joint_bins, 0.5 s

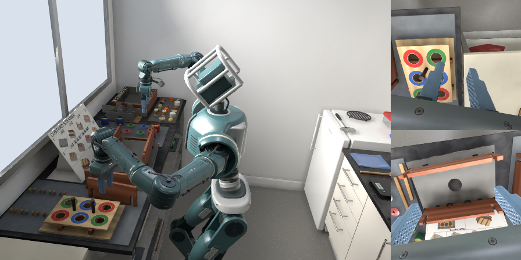R joints -20 128 37 110 -53 88 -142, 379 -296 1168, 0 0 -100, 0 100 0, 110. L joints 97 59 -80 101 97 -105 21, 449 303 1086, 0 0 -100, 37 93 0, 34. Torso joints 416. Base. Camera 173 1316 1838, -3 -90 -44, -100 1 6

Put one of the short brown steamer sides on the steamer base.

128 128 128 128 128 128 128 255 128 128 128 128 128 128 128 80 128 131 123 173
